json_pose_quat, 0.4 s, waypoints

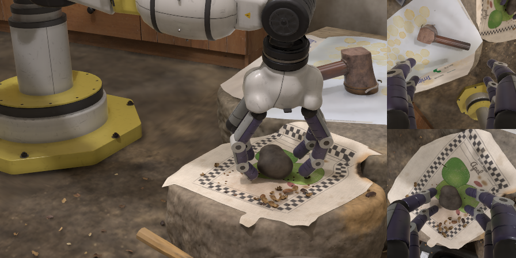R 970 -87 237, -18 17 -97, 68 73 0, 81, tips 30 -53 235, 29 53 235, -29 53 235, -29 -54 235. L 751 273 499, 0 0 -100, -15 -99 0, 202, tips 29 117 235, 29 -117 235, -29 -117 235, -29 117 235. Camera 1685 -1052 813, -65 66 -39, 72 69 -3
{"right": {"position": [0.970, -0.087, 0.237], "rotation": [0.118, -0.363, -0.923, -0.046], "gripper": 0.081, "thumb": [0.030, -0.053, 0.235], "index": [0.029, 0.053, 0.235], "middle": [-0.029, 0.053, 0.235], "ring": [-0.029, -0.054, 0.235]}, "left": {"position": [0.751, 0.273, 0.499], "rotation": [0.000, 0.997, -0.073, 0.000], "gripper": 0.202, "thumb": [0.029, 0.117, 0.235], "index": [0.029, -0.117, 0.235], "middle": [-0.029, -0.117, 0.235], "ring": [-0.029, 0.117, 0.235]}}

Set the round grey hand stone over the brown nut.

{"right": {"position": [0.971, -0.088, 0.250], "rotation": [0.115, -0.363, -0.924, -0.042], "gripper": 0.100, "thumb": [0.030, -0.063, 0.234], "index": [0.029, 0.062, 0.234], "middle": [-0.029, 0.063, 0.234], "ring": [-0.029, -0.063, 0.234]}}
